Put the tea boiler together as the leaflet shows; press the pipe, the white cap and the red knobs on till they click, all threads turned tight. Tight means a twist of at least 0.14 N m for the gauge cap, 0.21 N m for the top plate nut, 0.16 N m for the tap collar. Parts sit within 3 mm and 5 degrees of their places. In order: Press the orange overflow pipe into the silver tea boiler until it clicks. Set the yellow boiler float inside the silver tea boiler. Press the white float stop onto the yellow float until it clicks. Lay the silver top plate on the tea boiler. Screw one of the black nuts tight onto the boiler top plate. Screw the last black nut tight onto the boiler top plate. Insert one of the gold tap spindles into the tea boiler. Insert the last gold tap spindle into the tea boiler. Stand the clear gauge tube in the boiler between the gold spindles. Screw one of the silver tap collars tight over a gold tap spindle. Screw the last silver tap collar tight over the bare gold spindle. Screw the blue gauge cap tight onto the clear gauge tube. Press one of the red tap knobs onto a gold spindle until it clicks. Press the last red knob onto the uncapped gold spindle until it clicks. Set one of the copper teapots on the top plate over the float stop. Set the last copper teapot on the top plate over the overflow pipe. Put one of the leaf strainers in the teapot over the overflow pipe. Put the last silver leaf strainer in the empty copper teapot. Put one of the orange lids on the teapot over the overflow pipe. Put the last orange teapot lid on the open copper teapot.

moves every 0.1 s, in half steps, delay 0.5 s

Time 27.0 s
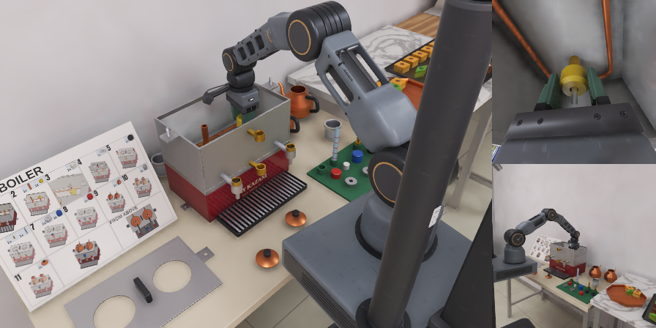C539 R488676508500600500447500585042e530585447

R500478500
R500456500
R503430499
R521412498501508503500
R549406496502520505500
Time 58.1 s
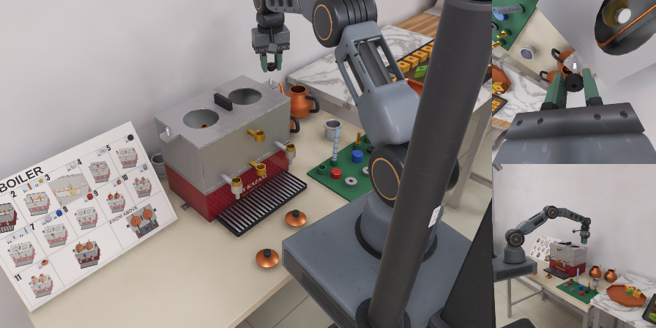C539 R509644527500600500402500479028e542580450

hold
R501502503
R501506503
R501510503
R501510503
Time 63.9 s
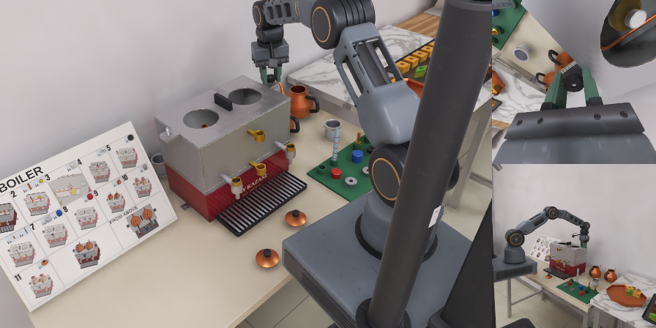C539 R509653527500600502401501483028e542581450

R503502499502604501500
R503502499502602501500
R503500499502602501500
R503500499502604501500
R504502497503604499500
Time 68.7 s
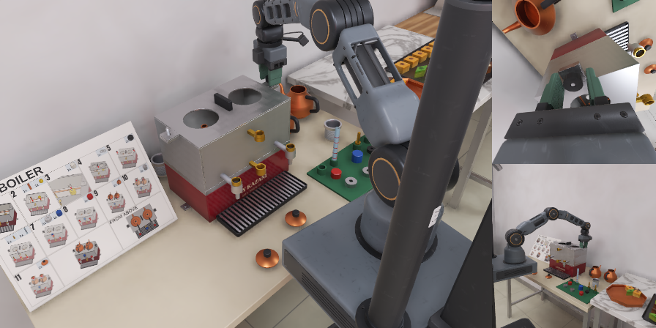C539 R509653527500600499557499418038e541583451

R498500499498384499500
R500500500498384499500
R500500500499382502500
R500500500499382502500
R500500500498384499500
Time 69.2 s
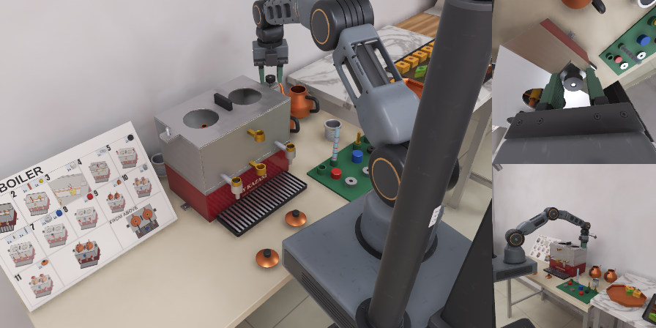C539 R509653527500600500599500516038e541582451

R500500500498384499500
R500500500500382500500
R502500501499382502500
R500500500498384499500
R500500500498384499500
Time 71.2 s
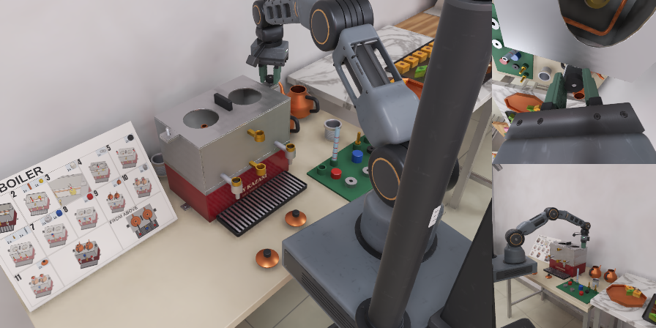C539 R509653527500600499405500533028e541583451

R503498499501610498500
R503498499501610498500
R504498497501610498500
R504498497501610498500
R504498497501610498500
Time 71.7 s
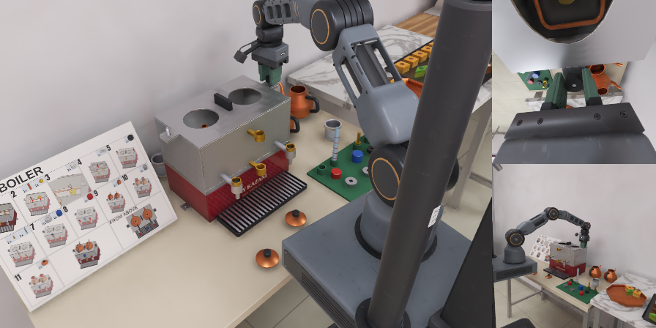C539 R509653527500600499436500577028e541583451

R504498497501610498500
R504498497501610498500
R502498496501610498500
R502498496501608498500
R502498496501608498500
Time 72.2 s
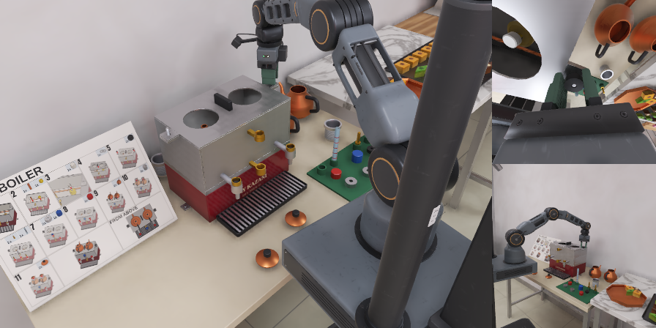C539 R509653527500600499533501594028e541583451

R503498495501610498500
R502498496501610498500
R502498496501610498500
R502498496501610498500
R502498496499610497500
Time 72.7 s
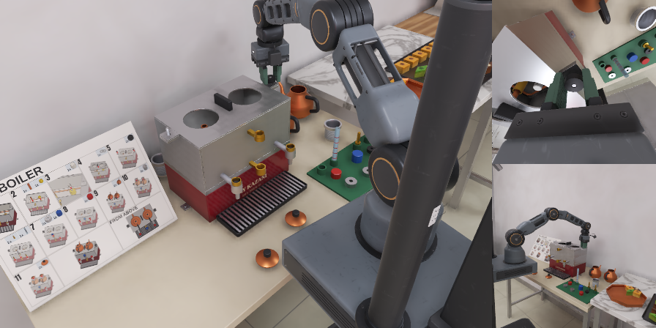C539 R509653527500600499598501520028e542583451

R502498496499610497500
R500500496501608498500
R500500496501608498500
R500500496498610499500
R499500497500610500500
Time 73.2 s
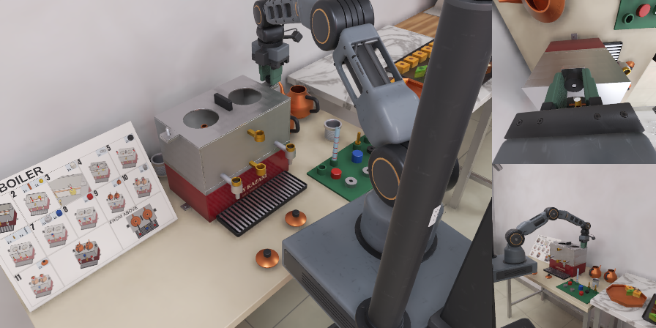C539 R509654527499600500567500426028e542582451

R501500498500610500500
R501498498500610500500
R501498498501584498500
R501498498500540500500
hold
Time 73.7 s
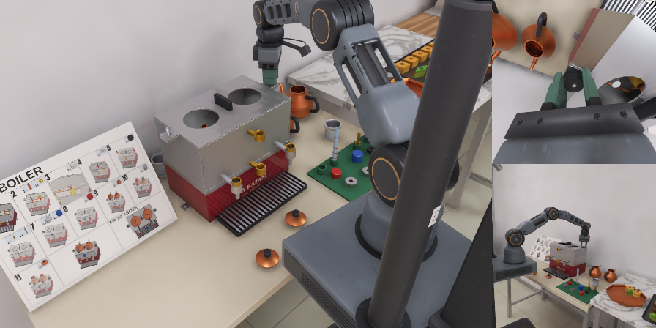C539 R509654527500600500471500404028e542582451

hold
R501498498500500500510
hold
hold
hold
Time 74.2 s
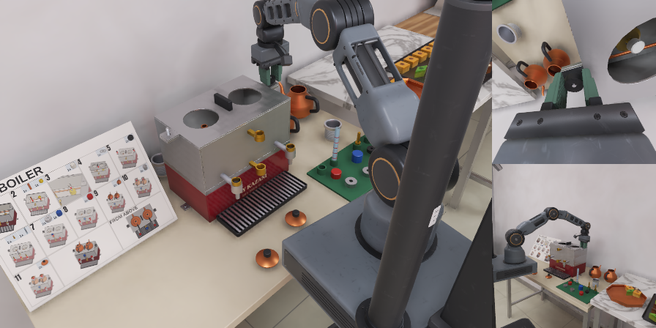C539 R509654527500600500416500445028e542582451

R500500500500490500500
R500500500500450500500
R499500502500406500500
R499500502500386500500
R500500500498382499500
R500500500498382499500
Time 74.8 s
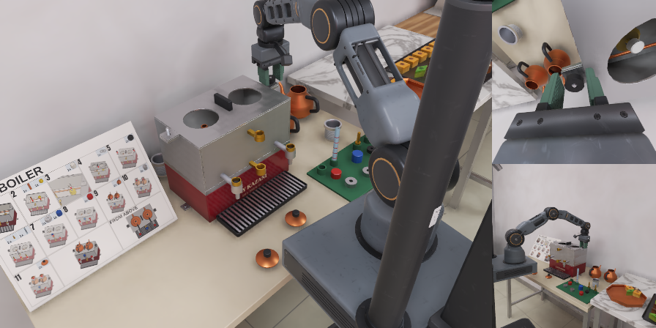C539 R509653527500600500416500445038e542582451

R500500500500384500500
R500500500500384500500
R501500498498382499500
R500500500497382501500
R500500500497384501500
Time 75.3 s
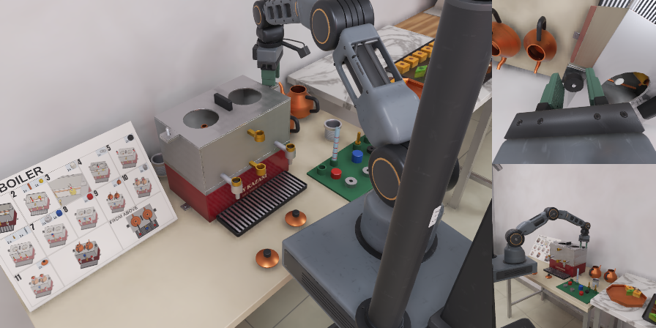C539 R509653527500600500483500401038e542582451

R500500500500384500500
R500500500500382500500
R500500500498382499500
R500500500498384499500
R500500500497384501500
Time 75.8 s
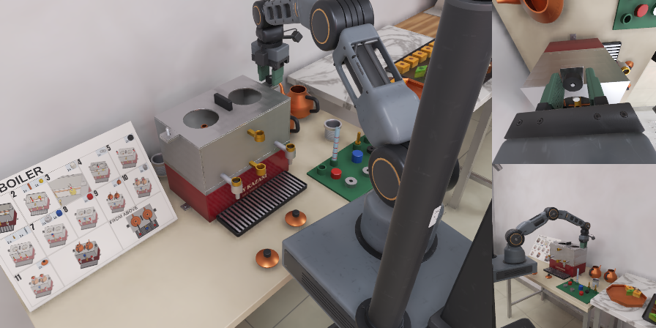C539 R509653527500600500581500442038e541582451

R500500500499382502500
R500500500500382500500
R500498500500384500500
R500498500498384499500
R500500500498382499500
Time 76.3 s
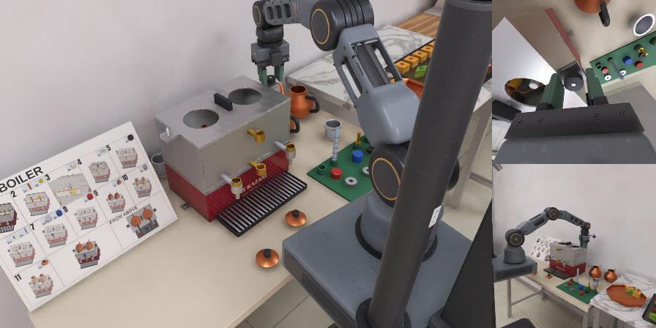C539 R509654527501600500588499547038e541582451

R500502500500382500500
R500500500499392502500
R500498500500434500500
R500500500500476500500
hold
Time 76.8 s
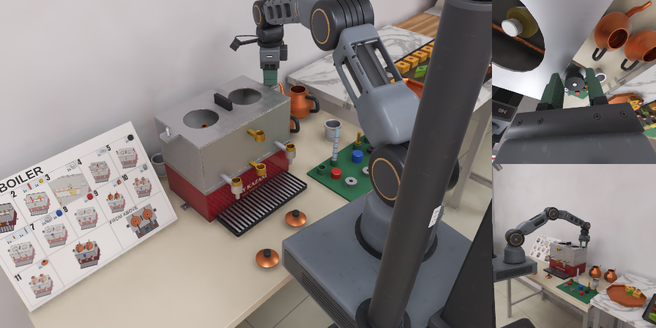C539 R509653527500600500496500600038e541582451

hold
R500500500500502500462
R500500500
hold
hold
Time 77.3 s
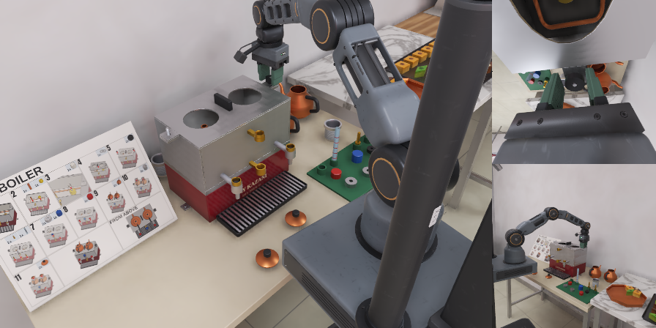C539 R509653527500600500429500570038e541582451

hold
hold
R501500498498508499500
R501500498500546500500
R501500498500586500500
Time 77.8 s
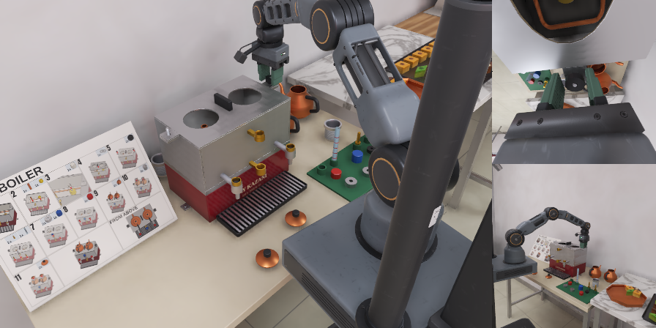C539 R509653527500600500429500571033e541582451

R501500498500604500500
R503500499501606498500
R504500497501608498500
R504500497501608498500
R502500496501608498500
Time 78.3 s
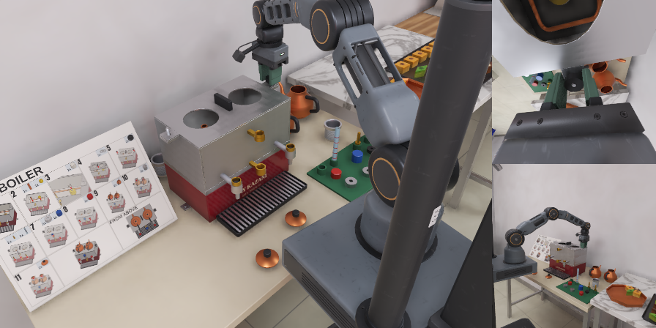C539 R509653527500600500441500580028e541582451

R502500496501608498500
R502500496501608498500
R502500496501608498500
R502500496501608498500
R502500496501608498500
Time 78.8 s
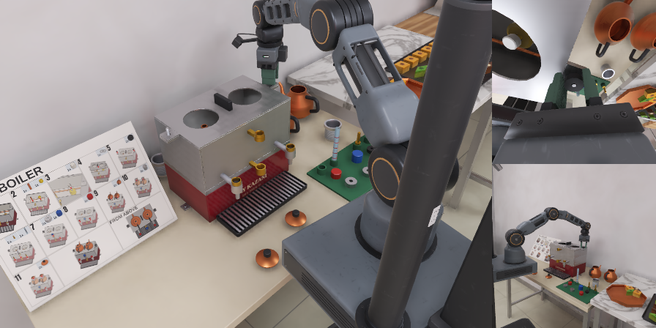C539 R509654527500600500536500593028e541583451

R502500496501608498500
R502500496502608496500
R502500496501608498500
R502500496501608498500
R502500496499608497500
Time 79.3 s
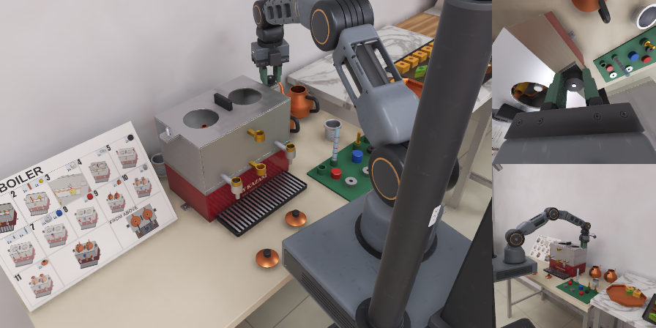C539 R509654527499600499598501518028e542583451

R502500496500608500500
R502500496501608498500
R501500498501608498500
R501500498500608500500
R501500498500608500500
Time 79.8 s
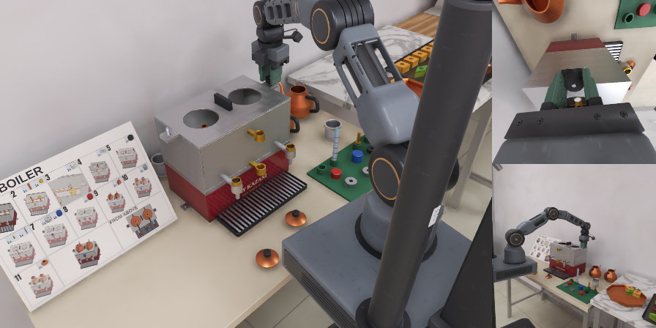C539 R509654527500600500567500425028e542582451

R501500498501608498500
R501500498501600498500
R501500498501562498500
R501500498501522498500
hold
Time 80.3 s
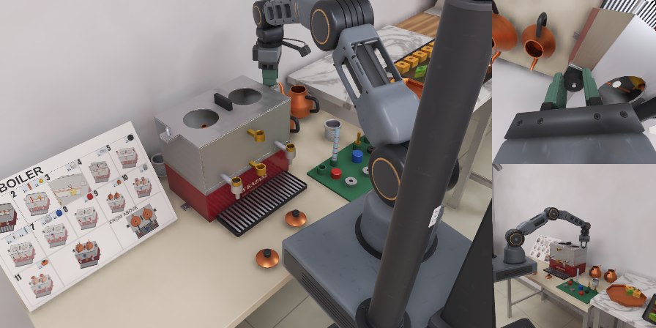C539 R509654527500600500471500404028e542583451

hold
R501500498501500498510
hold
hold
hold
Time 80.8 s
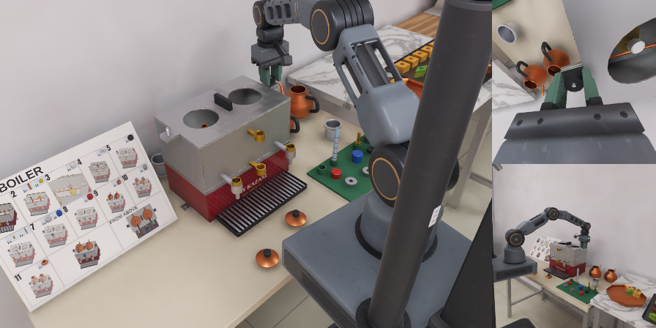C539 R509654527500600500417500445028e542583451

hold
hold
R500500500500490500500
R500500500500450500500
R500500500500406500500
R500498500498388499500
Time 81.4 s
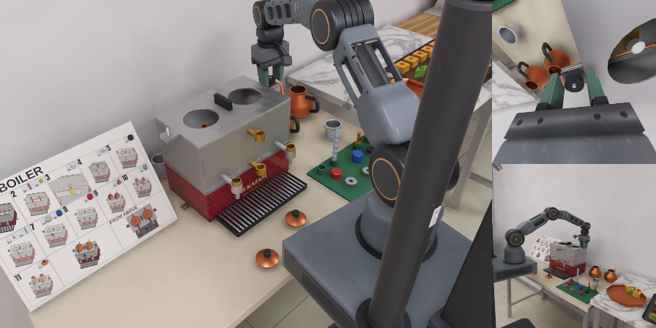C539 R509654527500600500416500445038e541582451

R500498500497384501500
R500500500497382501500
R502502501500382500500
R500500500500384500500
R500500500497384501500
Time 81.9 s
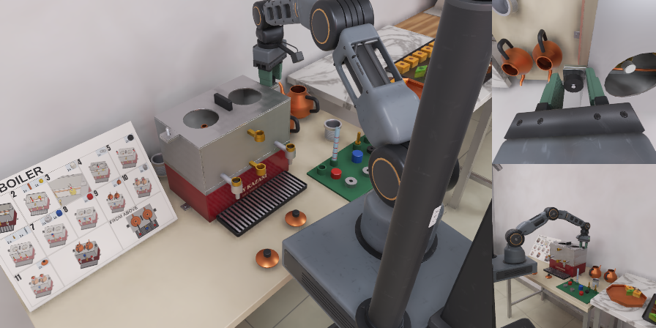C539 R509654527501600500451500413038e541582451

R499500502497382501500
R500500500500382500500
R500500500500384500500
R500500500498384499500
R500500500498382499500
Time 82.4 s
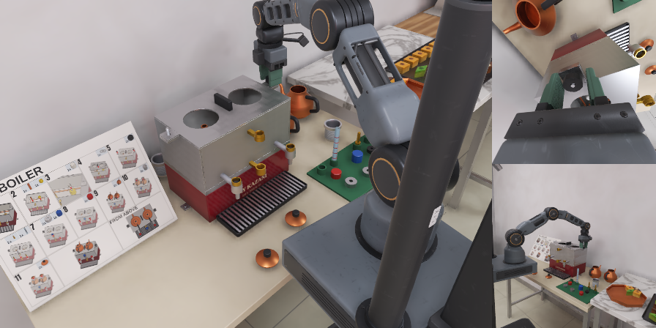C539 R509654527501600500557500418038e541582451

R500500500497382501500
R500498500499384502500
R500500500500384500500
R501500498500382500500
R500500500498382499500
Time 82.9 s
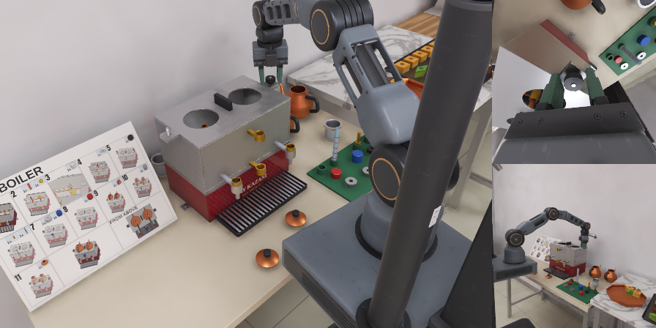C539 R509654527501600500599499515038e541583451

R500500500498384499500
R500500500498384499500
R500500500499382502500
R500500500499390502500
R500500500500432500500
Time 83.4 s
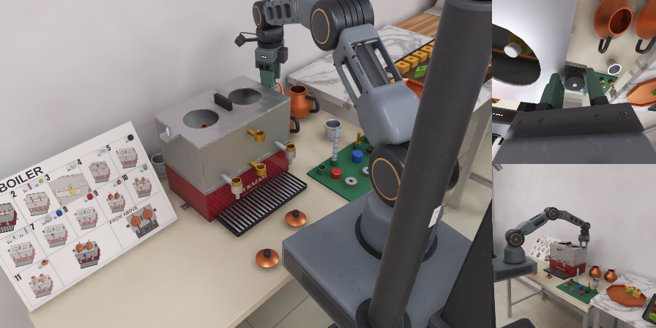C539 R509654527500600500529500596038e541582451

hold
hold
R500500500500500500500
hold
hold
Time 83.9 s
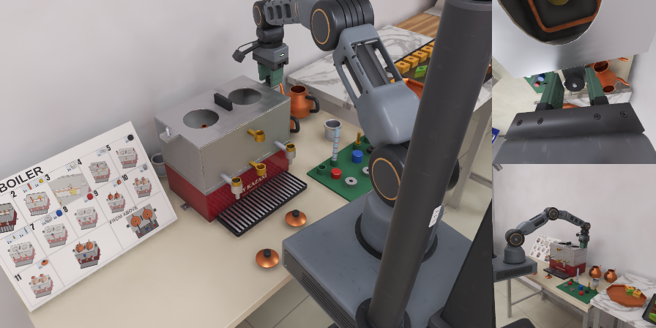C539 R509654527500600500432500573038e541582451

R502500501500500500461
hold
R500500500
hold
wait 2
R501500498500508500500
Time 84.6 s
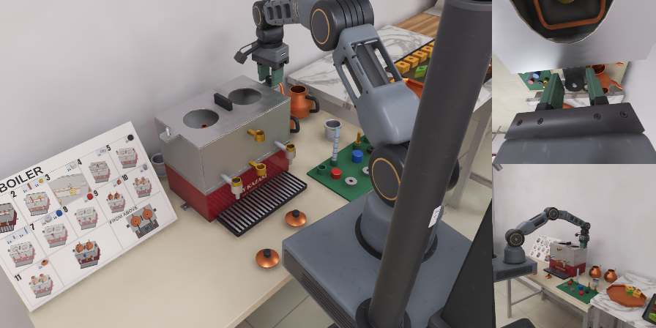C539 R509654527500600500429500570038e541582451

R501500498500546500500
R501500498500586500500
R501500498500604500500
R501500498500608500500
R501500498501610498500
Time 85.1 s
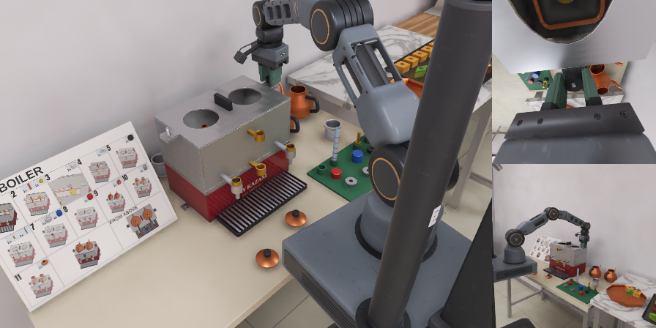C539 R509654527500600500429500571028e541583451

R501500498501610498500
R501500498503608499500
R501500498503608499500
R501500498501608498500
R501500498501608498500
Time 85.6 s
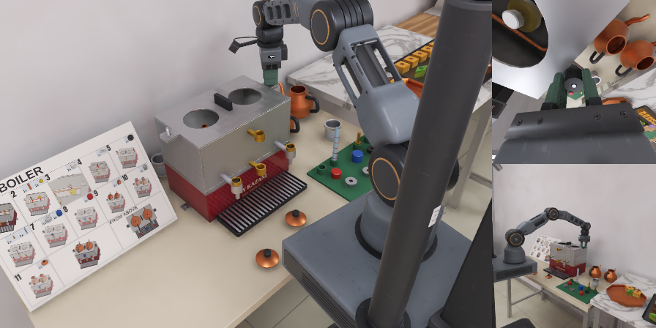C539 R509654527500600499506500600028e541583451

R501500498501608498500
R501500498501608498500
R501500498501608498500
R501500498501608498500
R501500498501608498500
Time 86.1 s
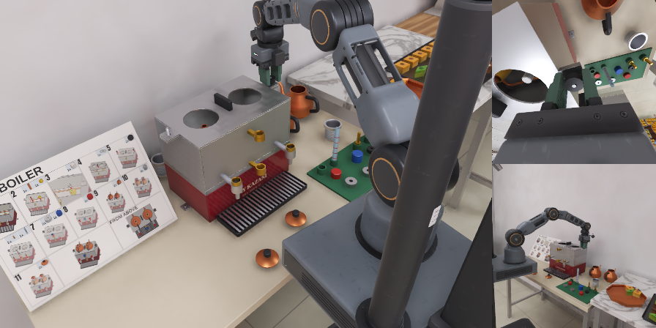C539 R509654527500600500588500547028e541583451

R501500498501608498500
R501500498501608498500
R501500498500608500500
R501500498500608500500
R501500498500608500500
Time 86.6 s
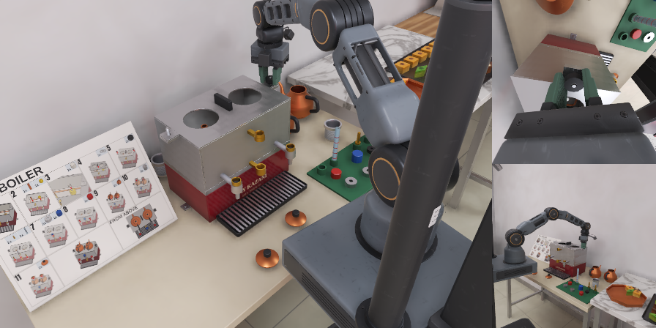C539 R509654527500600500586500449028e541583451

R501500498501608498500
R501500498501608498500
R501500498503608499500
R501500498503600499500
R501500498501562498500
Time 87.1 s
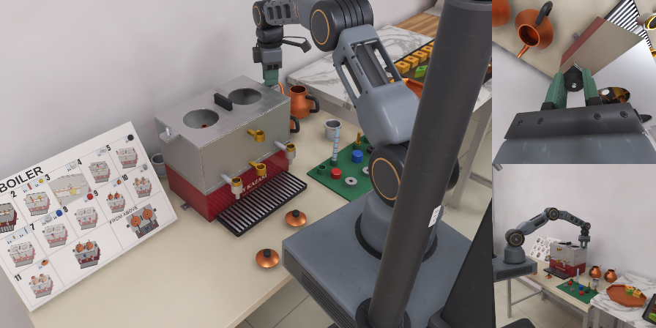C539 R509654527500600500501500400028e541583451

hold
hold
hold
R501500498501500498510
hold
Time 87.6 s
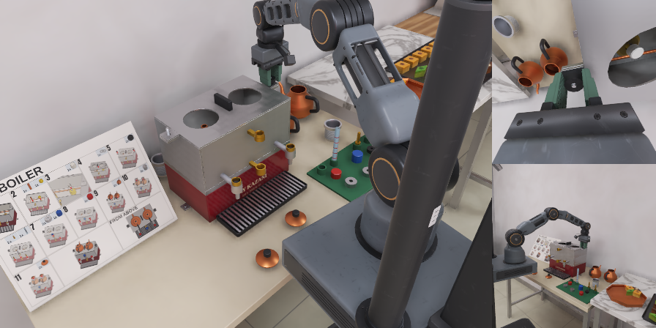C539 R509654527500600500419500442028e542583451

hold
hold
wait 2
R500498500500474500500
R500498500498426499500
R500500500498394499500
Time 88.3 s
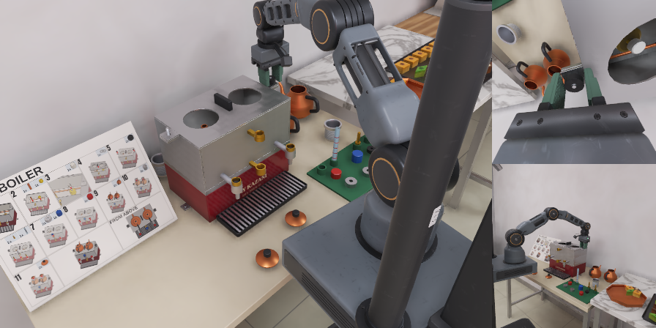C539 R509654527500600500417500445037e542583451

R500502500500384500500
R502500501499382502500
R502498501497384501500
R500500500498384499500
R498502499500382500500
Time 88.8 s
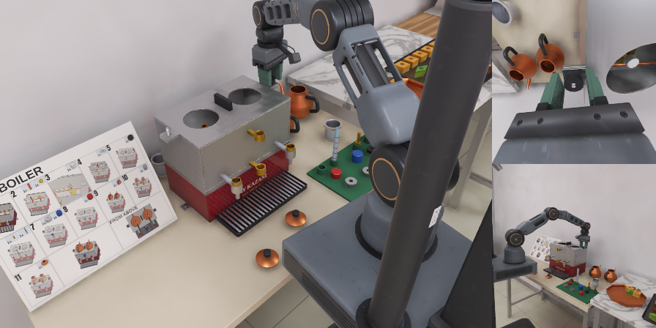C539 R509654527501600500442500418038e541583451

R500500500500382500500
R502500501498384499500
R500500500497384501500
R500500500497382501500
R500500500500382500500
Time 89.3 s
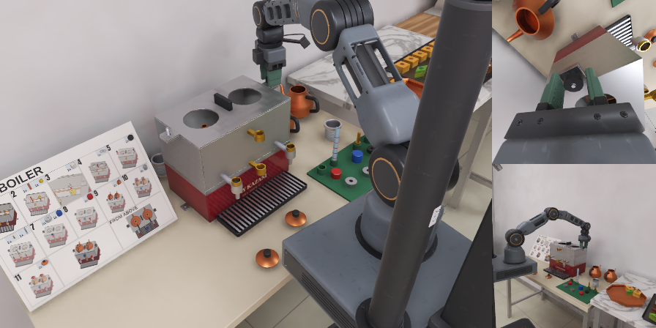C539 R509654527501600500548500412038e541583451

R500500500500384500500
R500500500498384499500
R500500500498382499500
R500500500497382501500
R500498500499384502500
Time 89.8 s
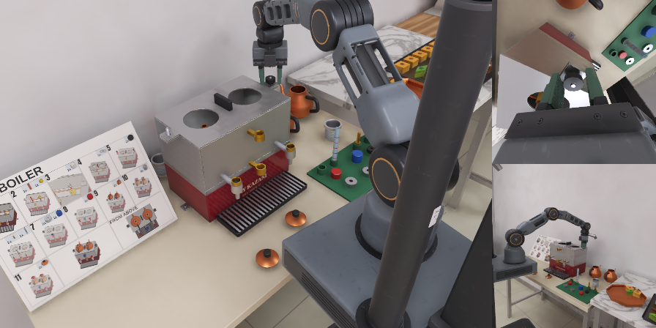C539 R509654527500600500600500505038e541583451

R500500500500384500500
R500500500500382500500
R500500500498382499500
R500500500498384499500
R500500500500410500500
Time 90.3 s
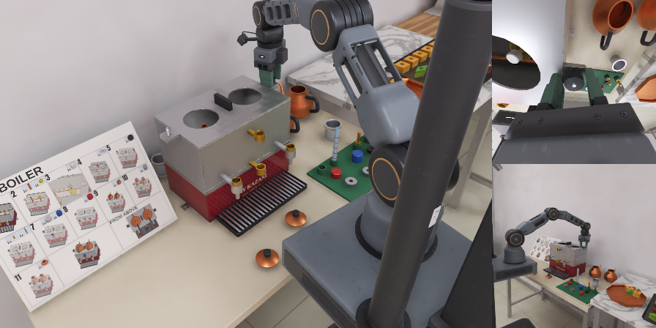C539 R509654527500600499540500592038e541583451

R500500500500456500500
hold
hold
R500500500500502500462
hold
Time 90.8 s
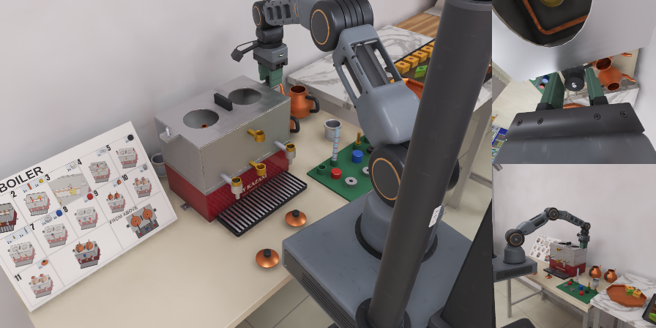C539 R509654527501600500437501578038e541583451

hold
hold
hold
hold
R501500498500506500500
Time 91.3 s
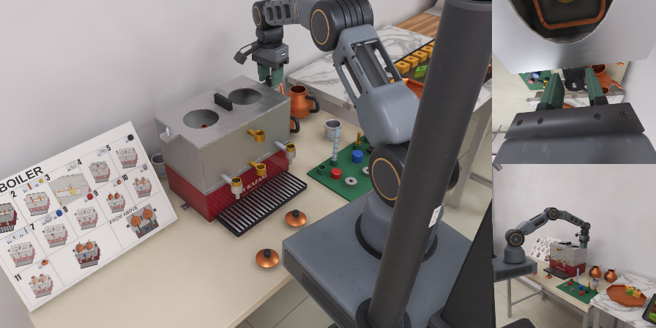C539 R509654527501600500429501571038e541583451

R501500498500544500500
R501500498500584500500
R501500498500600500500
R501500498502604501500
R501500498502604501500
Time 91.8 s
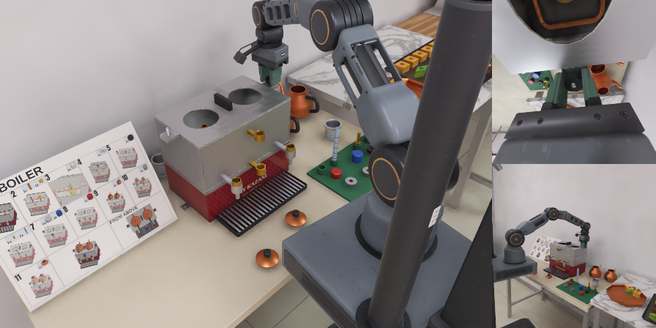C539 R509654527501600500430500571027e541583451

R501500498502604501500
R501500498503604499500
R501500498503606499500
R501500498503606499500
R501500498503604499500
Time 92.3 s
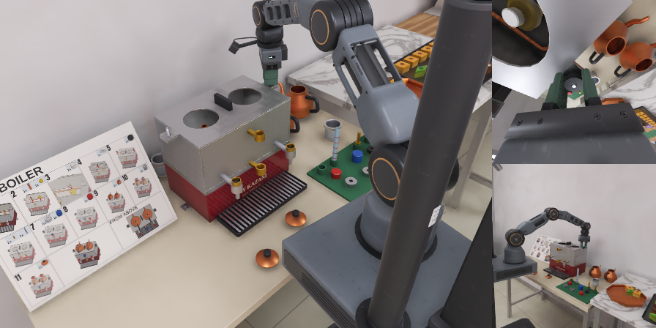C539 R509654527500600499503501600027e541583451

R501500498503604499500
R501500498501604498500
R501500498501604498500
R501500498501606498500
R501500498501606498500
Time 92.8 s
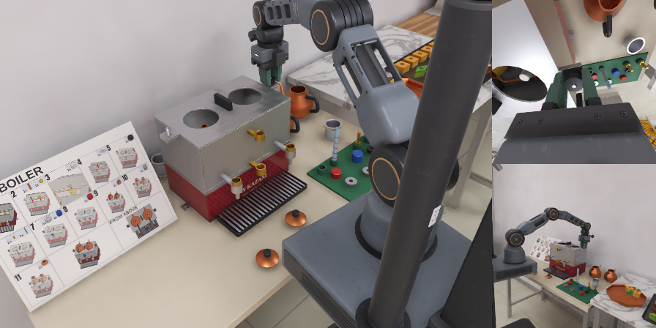C539 R509654527500600499585501553027e541583452

R501500498502604496500
R501500498502604496500
R501500498501604498500
R501500498501604498500
R501500498501602498500
